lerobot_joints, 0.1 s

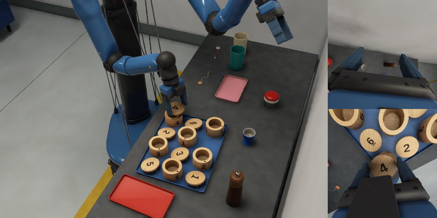R joints -26 12 107 -3 -107 12, 496 -24 94, 22 5 -97, 23 -97 0, 74. L joints 3 54 99 0 -105 -143, 737 255 470, 75 4 -66, 44 -77 45, 94. Torso joints 671. Camera 1418 -508 1146, -64 29 -71, 47 88 -6
{"right_j1.pos": -26.2, "right_j2.pos": 12.3, "right_j3.pos": 107.1, "right_j4.pos": -3.1, "right_j5.pos": -106.7, "right_j6.pos": 12.0, "right_grip.pos": 78, "left_j1.pos": 3.5, "left_j2.pos": 53.9, "left_j3.pos": 99.5, "left_j4.pos": 0.2, "left_j5.pos": -104.6, "left_j6.pos": -143.0, "left_grip.pos": 100, "t1.pos": 670.9}

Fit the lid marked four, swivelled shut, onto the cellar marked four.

{"right_j1.pos": -26.0, "right_j2.pos": 12.3, "right_j3.pos": 106.8, "right_j4.pos": -2.8, "right_j5.pos": -106.6, "right_j6.pos": 11.9, "right_grip.pos": 66, "left_j1.pos": 3.5, "left_j2.pos": 53.9, "left_j3.pos": 99.5, "left_j4.pos": 0.2, "left_j5.pos": -104.5, "left_j6.pos": -143.0, "left_grip.pos": 100, "t1.pos": 670.9}
